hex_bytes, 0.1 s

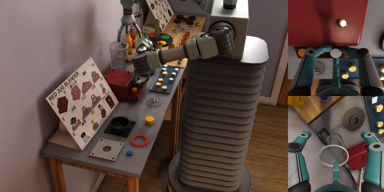R -96 854 1935, 0 100 0, 20 0 -98, 138, tips 0 -77 147, 67 39 147, -67 39 147. L -30 1021 1665, -13 99 4, -21 -7 97, 25, tips 0 19 145, 18 -11 146, -19 -11 145. Base. Camera 1084, 0 56 83, 100 0 0

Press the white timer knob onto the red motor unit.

80080080080080080007580080080080080080080080080080080F7F3800800800E9A80084E81A8747CC82778C7CC827800800800
